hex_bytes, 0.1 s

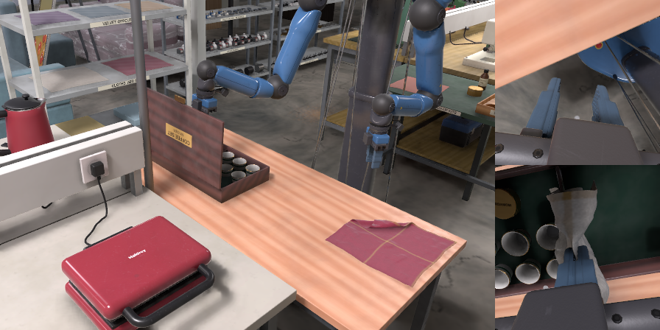R -149 745 1661, -8 100 -4, -71 -3 71, 3. L 487 795 1507, 0 100 0, -17 1 99, 40. Base. Camera 927, 2 48 88, 100 -3 0

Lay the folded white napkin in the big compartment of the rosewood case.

7FC85588281C7AE7FCFEC800800800800800800931800800800
